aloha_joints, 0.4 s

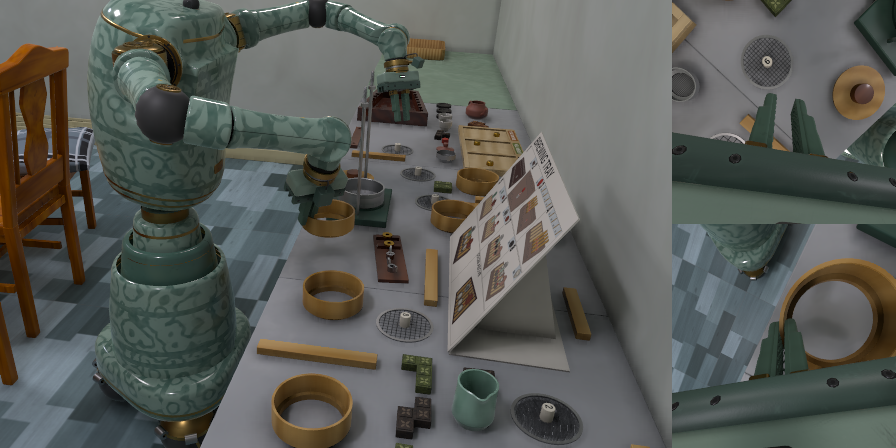R joints 103 62 -103 99 -98 97 -128, 458 -299 83, -26 29 -92, 76 65 -1, 4. L joints 119 52 -113 91 -90 69 -41, 598 261 153, 22 -31 -92, -82 -57 0, 18. Torso joints 242. Base. Camera 701 -1390 618, -15 89 -44, 98 18 4
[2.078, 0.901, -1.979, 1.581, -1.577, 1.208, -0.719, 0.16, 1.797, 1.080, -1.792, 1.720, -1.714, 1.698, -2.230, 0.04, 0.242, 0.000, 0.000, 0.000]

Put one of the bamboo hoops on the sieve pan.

[2.079, 0.901, -1.979, 1.582, -1.578, 1.210, -0.718, 0.16, 1.837, 1.131, -1.679, 2.038, -1.684, 1.608, -1.632, 0.00, 0.241, 0.000, 0.000, 0.000]
